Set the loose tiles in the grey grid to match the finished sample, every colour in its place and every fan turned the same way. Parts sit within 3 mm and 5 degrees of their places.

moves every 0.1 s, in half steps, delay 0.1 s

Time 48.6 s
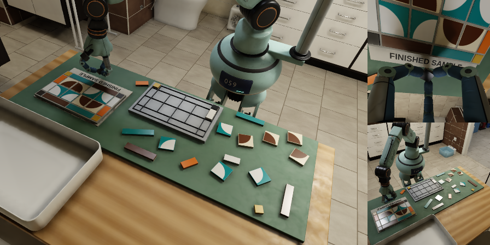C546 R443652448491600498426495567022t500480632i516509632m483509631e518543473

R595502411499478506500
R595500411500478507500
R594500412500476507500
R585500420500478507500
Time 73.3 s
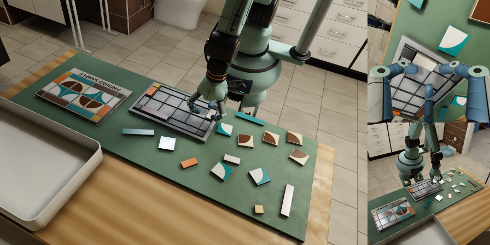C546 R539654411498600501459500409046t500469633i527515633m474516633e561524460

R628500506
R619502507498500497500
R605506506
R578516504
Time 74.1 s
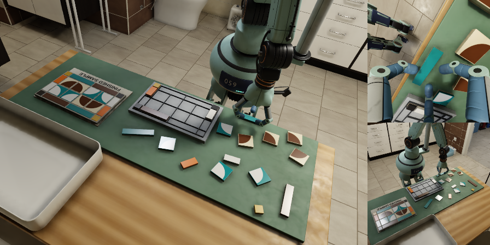C546 R575659413500600500461500408046t500469633i527515633m474516633e575521459

R500500500
hold
R500512500
R497524499500502500500
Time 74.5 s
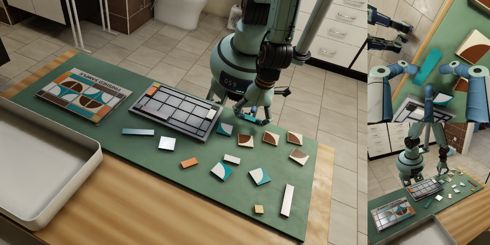C546 R575660413500600500461500408046t500469633i527515633m474516633e575522458

R497524499
R500518500
hold
R500502500
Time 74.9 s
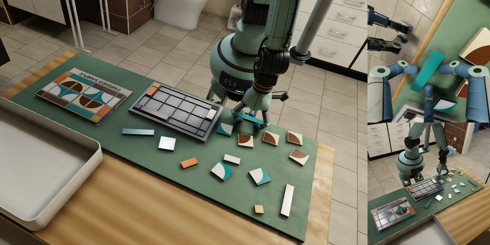C546 R575663413500600500460500409045t500469633i526515632m474516632e574524455

Ri498499499m501499499
Rt500502499i495497498m504497498
Rt500504499i493496497m507496497
R500500500t500506498i492495497m508495497
R500496500t500507497i492495497m508495497
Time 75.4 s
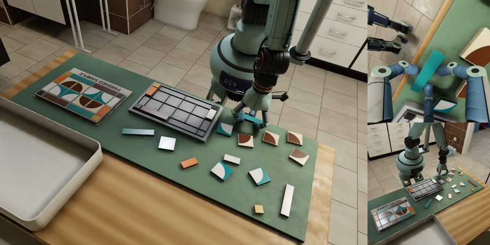C546 R575663413500600500460500408036t500472632i522512630m478513630e574524455

Rt500506498i494496498m507496498
Rt500505499i495497499
Rt500505499i496497499m504497499
Rt500506498i496497499
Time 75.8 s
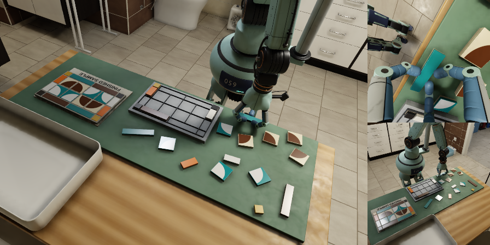C546 R575663413500600500460500408024t500475632i515510629m485510629e574524455

Rt500507497i496496498m504496499
Rt500508497
Rm503495499
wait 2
R500496500i497495498
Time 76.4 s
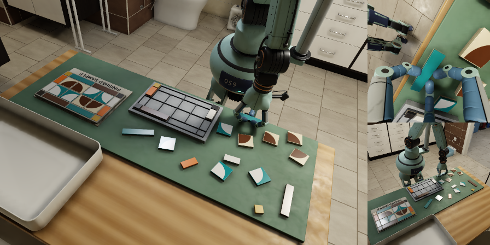C546 R575663413500600500460500408023t500476632i514510629m487510630e574524455

R500490500
R500482500t500507497i497496498m503496497
R498474501
R486466504
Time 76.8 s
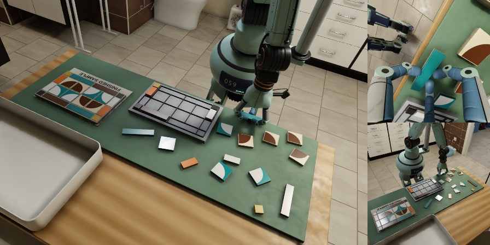C546 R574659413500600500460500408022t500476632i513510630m487510630e575522458

R470462512502500499500
R440468521
R413480530502502496500
R392492538
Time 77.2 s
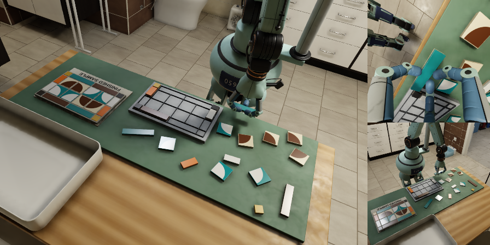C546 R565653417501600500460501408022t500476632i513511630m487511630e573519465

R379498544503502498500
R376500546505502497500
R375500544
R375500544504500500500
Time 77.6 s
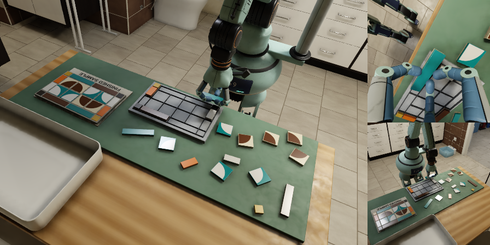C546 R536652427505600503458504409022t500476632i513511630m487511630e561519468

R375500544504500500500
R387500541503502498500
R398502537504502500500
R427510526
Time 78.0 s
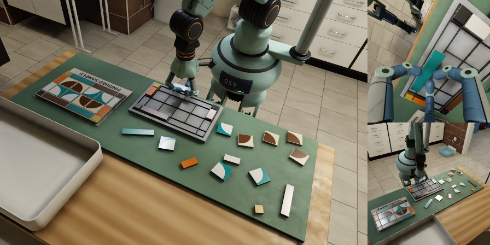C546 R511652436507600505458507410022t500476632i513511630m487511630e550523468

R457518515503500501500
R481514507
R494506501
hold
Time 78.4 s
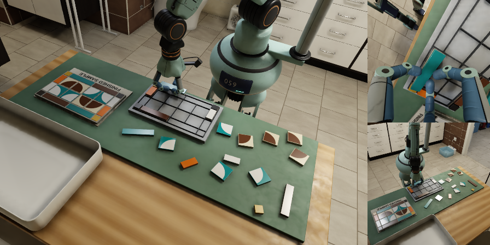C546 R505655438508600506458508410022t500476632i513511630m487511630e546525467

hold
R501508502500500500500
R502518503501500497500
R501518502
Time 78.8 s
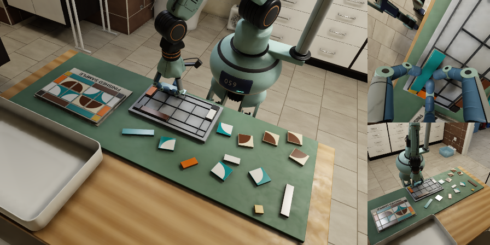C546 R506657438508599506458509410022t500476632i513511630m487511630e545526467

R500510500499500498500
R499504498
R497502499
R494500499
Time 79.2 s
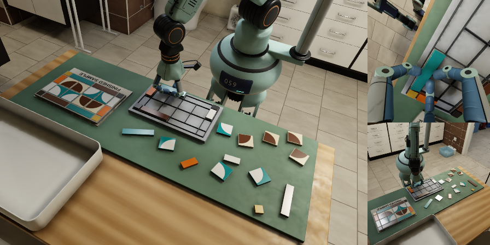C546 R505658438509599506458509410022t500476632i513511630m487511630e543527466

R494500499498500501500
R497502499492500510500
R501504502486498516500
R501502502488498512500
